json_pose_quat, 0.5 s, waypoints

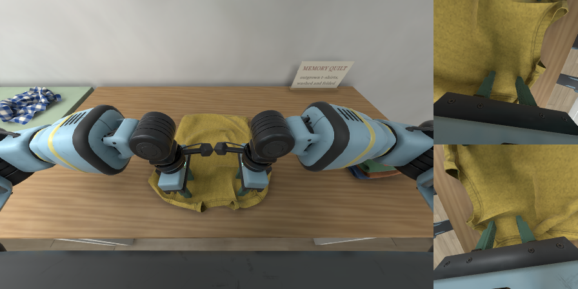R 385 -70 817, -5 15 -99, 100 1 -5, 44. L 380 83 817, -6 -16 -98, -100 0 6, 44. Base. Head 0 52. Camera 213 0 1227, 62 0 -79, 0 -100 0
{"right": {"position": [0.385, -0.070, 0.817], "rotation": [0.072, -0.703, -0.707, -0.034], "gripper": 0.044}, "left": {"position": [0.380, 0.083, 0.817], "rotation": [0.079, 0.705, -0.703, 0.036], "gripper": 0.044}, "base": [0.000, 0.000, 0.000], "head": [0.001, 0.906]}

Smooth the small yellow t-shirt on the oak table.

{"right": {"position": [0.371, -0.070, 0.815], "gripper": 0.063}, "left": {"position": [0.368, 0.083, 0.815], "rotation": [0.079, 0.705, -0.704, 0.035], "gripper": 0.064}, "head": [0.004, 0.906]}
